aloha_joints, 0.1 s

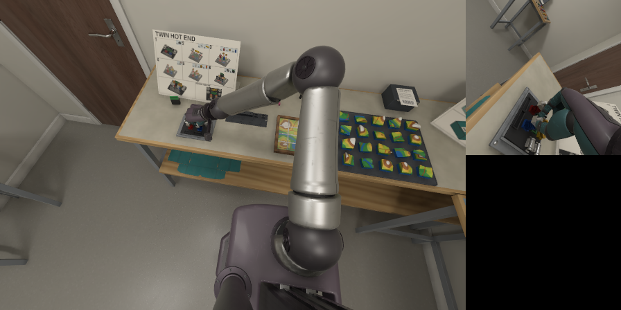R joints -7 59 39 94 14 -1 -90, 513 398 82, 34 7 -94, 3 100 9, 0, tips 15 36 125, 16 58 126, 7 45 63, -10 42 56, -22 41 51. Torso joints 775. Base. Camera 6 164 791, 46 6 -88, 14 -99 0
[-0.124, 1.035, 0.672, 1.632, 0.248, -0.023, -1.568, 0.00, 0.015, 0.036, 0.125, 0.016, 0.058, 0.126, 0.007, 0.045, 0.063, -0.010, 0.042, 0.056, -0.022, 0.041, 0.051, 0.775, 0.000, 0.000, 0.000]

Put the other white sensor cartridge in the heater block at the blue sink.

[-0.124, 1.036, 0.673, 1.633, 0.248, -0.024, -1.568, 0.10, 0.015, 0.029, 0.124, 0.015, 0.064, 0.125, 0.007, 0.044, 0.067, -0.010, 0.041, 0.059, -0.022, 0.040, 0.054, 0.775, 0.000, 0.000, 0.000]
